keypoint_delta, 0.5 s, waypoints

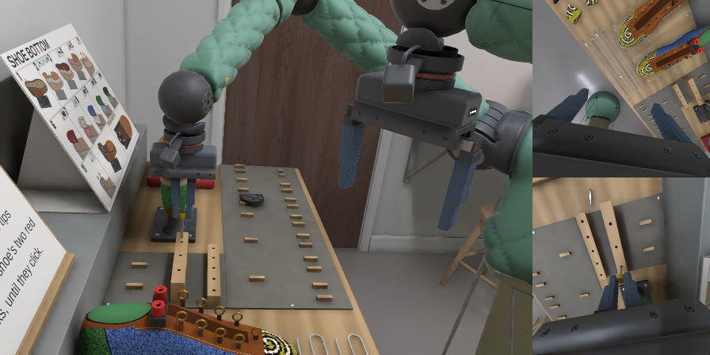R -112 410 770, 0 100 0, -99 0 -11, 13. L 157 206 461, 0 100 0, -74 0 68, 110. Camera 524, 4 40 92, 100 -10 0

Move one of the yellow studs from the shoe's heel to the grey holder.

R499511500488501500513501502 L500500500500500500500500499
